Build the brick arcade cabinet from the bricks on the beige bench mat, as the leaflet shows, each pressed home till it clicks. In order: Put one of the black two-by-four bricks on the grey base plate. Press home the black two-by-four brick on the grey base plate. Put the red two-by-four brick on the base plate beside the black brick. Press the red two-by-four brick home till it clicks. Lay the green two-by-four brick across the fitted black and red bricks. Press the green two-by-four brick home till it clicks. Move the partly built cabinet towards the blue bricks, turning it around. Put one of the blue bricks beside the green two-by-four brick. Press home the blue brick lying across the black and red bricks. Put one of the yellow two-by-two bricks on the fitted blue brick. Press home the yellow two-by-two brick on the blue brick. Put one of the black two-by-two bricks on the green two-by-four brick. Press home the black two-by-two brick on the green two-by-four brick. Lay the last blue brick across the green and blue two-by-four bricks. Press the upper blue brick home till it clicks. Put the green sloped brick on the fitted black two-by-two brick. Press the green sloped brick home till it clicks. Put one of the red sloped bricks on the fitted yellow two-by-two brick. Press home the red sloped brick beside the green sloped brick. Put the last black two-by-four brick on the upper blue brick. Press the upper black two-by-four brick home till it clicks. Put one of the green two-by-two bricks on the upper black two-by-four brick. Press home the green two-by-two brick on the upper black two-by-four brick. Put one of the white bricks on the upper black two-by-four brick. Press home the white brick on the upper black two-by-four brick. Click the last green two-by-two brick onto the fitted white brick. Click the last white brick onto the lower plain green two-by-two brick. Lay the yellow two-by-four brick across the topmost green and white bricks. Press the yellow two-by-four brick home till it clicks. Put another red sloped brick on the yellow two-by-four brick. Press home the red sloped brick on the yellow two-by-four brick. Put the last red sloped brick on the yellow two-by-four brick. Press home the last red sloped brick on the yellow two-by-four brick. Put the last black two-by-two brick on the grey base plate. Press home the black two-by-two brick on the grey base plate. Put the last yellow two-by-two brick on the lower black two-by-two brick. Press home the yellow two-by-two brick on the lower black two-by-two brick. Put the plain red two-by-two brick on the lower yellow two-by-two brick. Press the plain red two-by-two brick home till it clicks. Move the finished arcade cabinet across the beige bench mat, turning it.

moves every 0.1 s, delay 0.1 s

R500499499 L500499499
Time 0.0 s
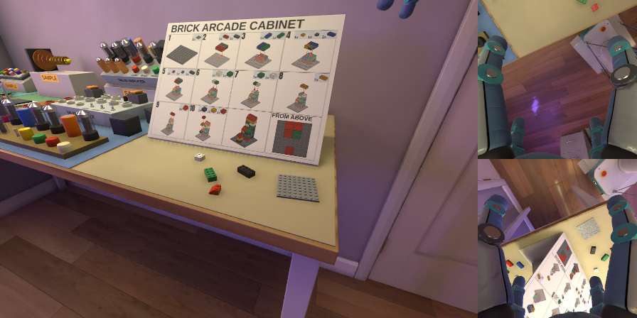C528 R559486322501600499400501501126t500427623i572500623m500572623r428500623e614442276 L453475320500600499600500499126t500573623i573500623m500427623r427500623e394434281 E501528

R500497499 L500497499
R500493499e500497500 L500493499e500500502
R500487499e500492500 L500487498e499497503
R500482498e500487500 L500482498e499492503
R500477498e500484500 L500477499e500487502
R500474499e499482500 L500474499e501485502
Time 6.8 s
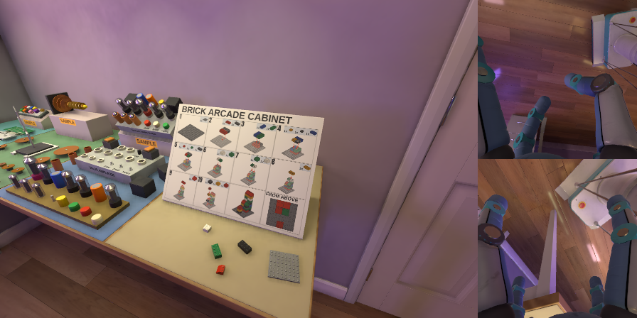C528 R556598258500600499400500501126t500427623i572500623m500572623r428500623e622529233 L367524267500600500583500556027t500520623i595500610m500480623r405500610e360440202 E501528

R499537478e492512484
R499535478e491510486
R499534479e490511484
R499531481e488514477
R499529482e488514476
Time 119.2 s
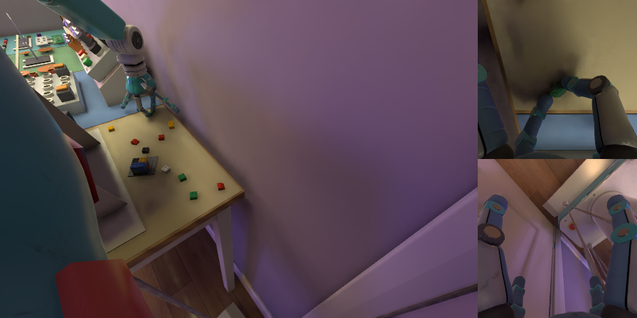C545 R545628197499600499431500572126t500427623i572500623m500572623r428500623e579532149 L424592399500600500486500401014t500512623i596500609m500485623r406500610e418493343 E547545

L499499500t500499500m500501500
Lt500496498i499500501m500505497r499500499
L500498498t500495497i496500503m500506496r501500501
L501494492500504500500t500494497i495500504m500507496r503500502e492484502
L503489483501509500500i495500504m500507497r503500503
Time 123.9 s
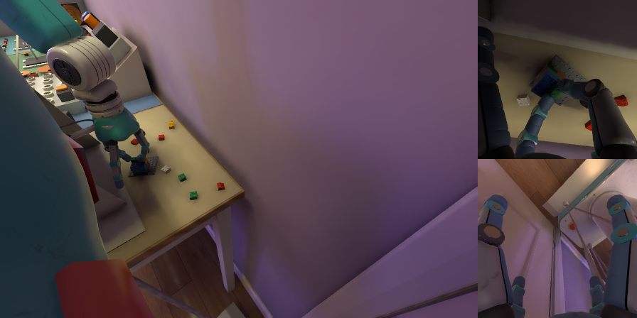C545 R545628197499600499431500572126t500427623i572500623m500572623r428500623e579532149 L436584336500600500400500494012t500511623i584500618m500486623r414500617e399467338 E547545

Lt500499499m500502499
Lt500501500m500499500
Lt500502500m500498500
Lt500503500m500497500
Lt500504500m500496500
Lt500506500i506500496m500496500r495500496
Li509500493m500498500r492500494
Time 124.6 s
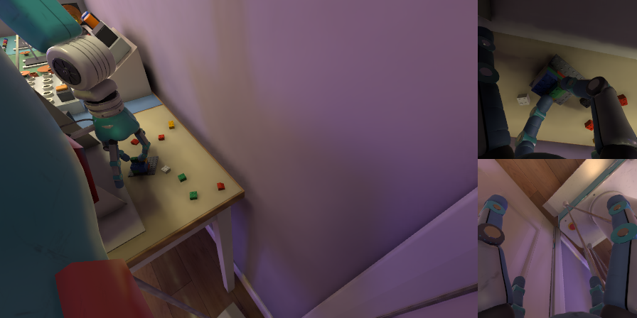C545 R545628197499600499431500572126t500427623i572500623m500572623r428500623e579532149 L436583336500600500400500494021t500516623i584500618m500481623r414500616e399467338 E547545

Li510500493m500499500r492500494
Li508500494r493500495
L500498500500500501500t500501500i505500496
L500493500500500502500r498500498
L502488500500500502500i501500499r498500498
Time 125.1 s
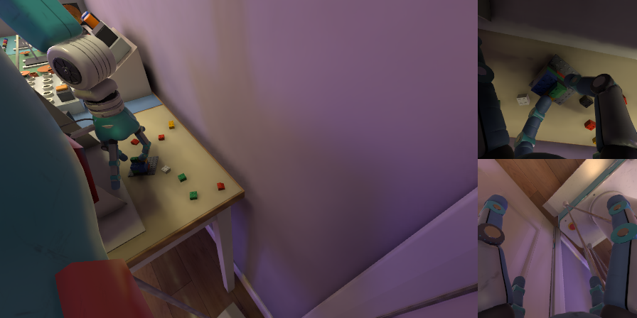C545 R545628197499600499431500572126t500427623i572500623m500572623r428500623e579532149 L436582336499600500400499494026t500520623i595500610m500481623r406500610e399467338 E547545

L510489500500500503500i502500498e507496504
L517493500500500504500r497500497
L515498500500500503500
L507500500499500502500
Lr498500498
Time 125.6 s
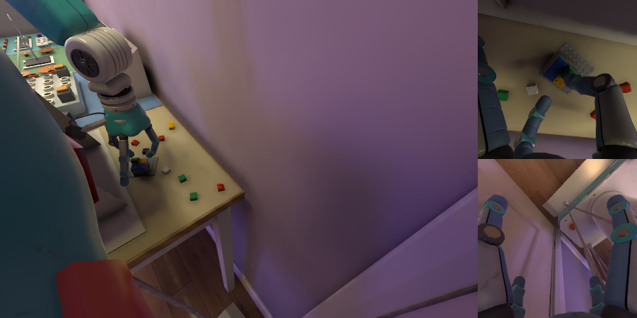C545 R545629197499600499431500572126t500427623i572500623m500572623r428500623e579532149 L441581336494600500400494494026t500520623i594500610m500481623r406500611e403468340 E547545

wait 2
L500499500
Lr498500498
L500501500
L500503500
L500505500r498500498
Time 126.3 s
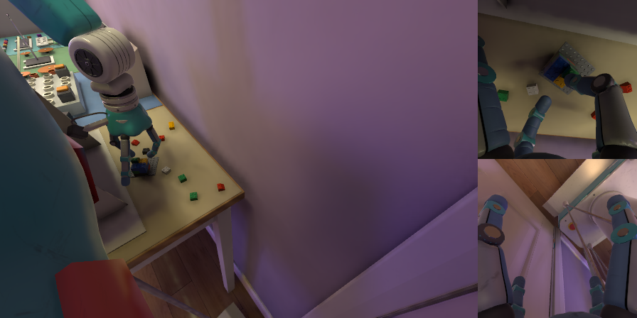C545 R545629197499600499431500572126t500427623i572500623m500572623r428500623e579532149 L442581336493600499400493494026t500520623i594500610m500481623r407500612e404469341 E547545

L500505499
Lr498500498
Lr496500496
hold
hold
L499503501
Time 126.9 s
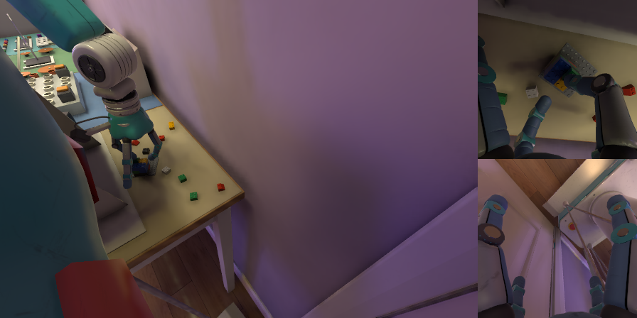C545 R545629197499600499431500572126t500427623i572500623m500572623r428500623e579532149 L442583336493600499400493494025t500519623i594500610m500481623r408500612e404470341 E547545

L498506502
L497508502
L498510503t500503502
L499511504
L499512505500501499500t500506504
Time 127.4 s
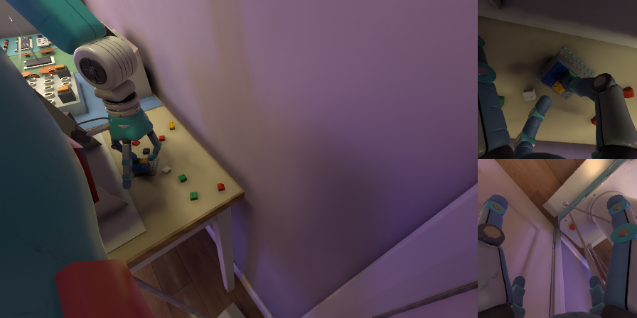C545 R545629197499600499431500572126t500427623i572500623m500572623r428500623e579532150 L440584337492600499401492493022t500516620i594500610m500481623r408500612e404471342 E547545

Lt500507505
Lt500509506
Lt500511507
Lt500512508
L502509504t500513508
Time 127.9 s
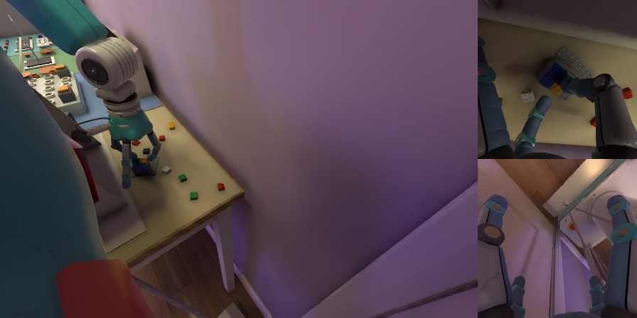C545 R545629197499600499431500572126t500427623i572500623m500572623r428500623e579532150 L440584337491600499401491494020t500514619i595500610m500481623r408500612e404471342 E547545

L506499501t500514508
L510489499t500515507
L512487496501499498500
L517488492501498497500t500501501m500501500
L527494489501497496500t500492497
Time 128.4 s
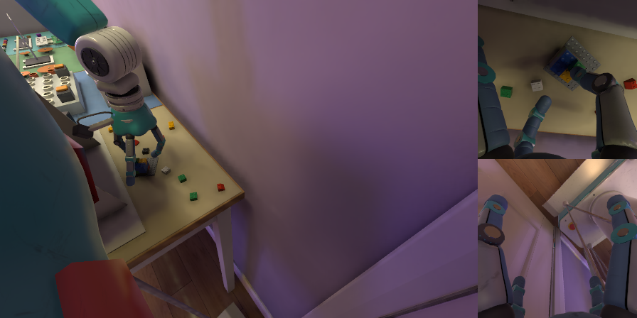C545 R545629197499600499431500572126t500427623i572500623m500572623r428500623e579532149 L446579335494600500400494492035t500529627i595500610m500481623r408500612e405469341 E547545

L537500488500496496500t500490496
L544503486500495495500t500492496
L547505484501494495500
L547507483501494494500e528527508
L546509484501494494500
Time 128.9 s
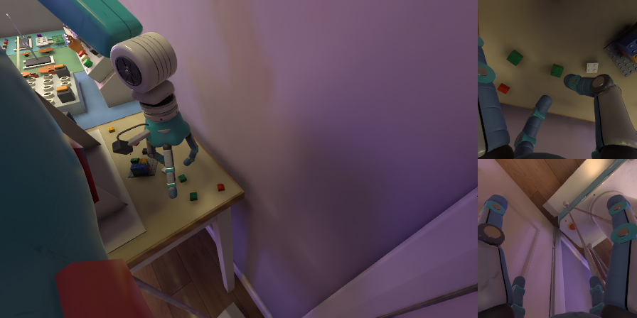C545 R545628197499600499431500572126t500427623i572500623m500572623r428500623e579532149 L470581327503600501402503483024t500519623i595500610m500481623r408500612e416481345 E547545

L541509485501494495500
L535508487501495495500
L525508491501496496500
L516507494501496497500
L508504497501498498500
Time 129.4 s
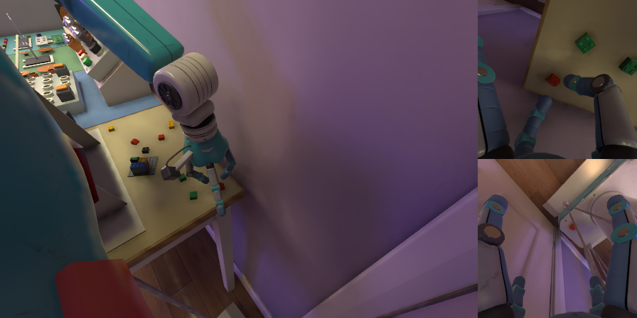C545 R545628197499600499431500572126t500427623i572500623m500572623r428500623e579532149 L487586322511599503404511474024t500519623i595500610m500481623r408500612e426493345 E547545

hold
hold
hold
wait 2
Le508493504
Le516485508
